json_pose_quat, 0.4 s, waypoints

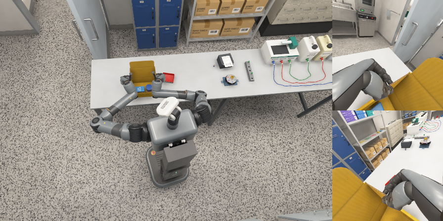R 589 -57 1095, 70 29 -65, 15 -95 -27, 0, tips 17 37 123, 24 53 124, 6 54 124, -14 42 56. L 634 160 1097, 53 -55 -65, -51 -82 27, 0, tips 17 -35 123, 24 -51 124, 6 -52 123, -14 -42 56. Base. Camera -316 195 2639, 35 -14 -93, -30 -95 3
{"right": {"position": [0.589, -0.057, 1.095], "rotation": [0.154, -0.908, -0.014, -0.390], "gripper": 0.000, "thumb": [0.017, 0.037, 0.123], "index": [0.024, 0.053, 0.124], "middle": [0.006, 0.054, 0.124], "ring": [-0.014, 0.042, 0.056]}, "left": {"position": [0.634, 0.160, 1.097], "rotation": [0.230, 0.887, -0.197, 0.350], "gripper": 0.000, "thumb": [0.017, -0.035, 0.123], "index": [0.024, -0.051, 0.124], "middle": [0.006, -0.052, 0.123], "ring": [-0.014, -0.042, 0.056]}, "base": [0.000, 0.000, 0.000]}

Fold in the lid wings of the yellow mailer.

{"right": {"position": [0.566, -0.041, 1.073], "rotation": [0.120, -0.896, 0.014, -0.427], "thumb": [0.021, 0.053, 0.118], "index": [0.024, 0.048, 0.123], "middle": [0.006, 0.046, 0.121], "ring": [-0.014, 0.043, 0.056]}, "left": {"position": [0.607, 0.154, 1.074], "rotation": [0.205, 0.866, -0.174, 0.422], "thumb": [0.019, -0.050, 0.118], "index": [0.023, -0.045, 0.121], "middle": [0.006, -0.047, 0.121], "ring": [-0.013, -0.042, 0.056]}}
